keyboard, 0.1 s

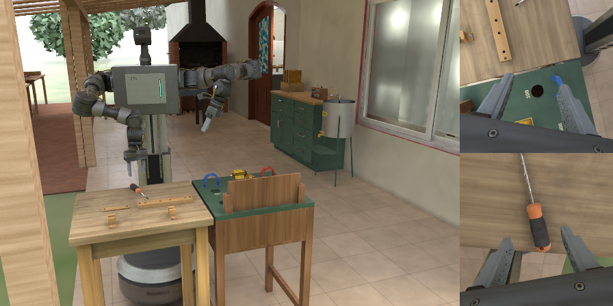R -485 634 1861, -4 100 5, -80 0 -60, 60. L -124 398 1839, -43 90 5, 14 1 99, 56. Base. Camera 747, 0 28 96, 100 1 0

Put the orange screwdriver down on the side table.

R> r2 s1
